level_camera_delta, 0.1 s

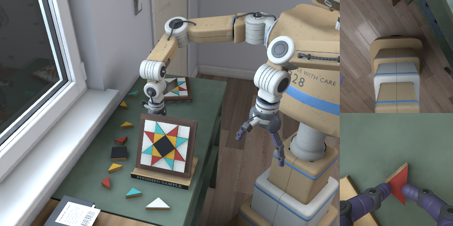R -73 874 1007, 0 100 0, 69 0 72, 12, tips 0 -14 146, 0 14 146. L 242 657 688, 0 100 0, -66 0 75, 126, tips 0 75 146, 0 -74 147. Base. Camera 1730, -2 60 80, 100 3 0

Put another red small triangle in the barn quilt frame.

R501476505500505500489t500511495i500482492 L500500500500500500500 B500500500
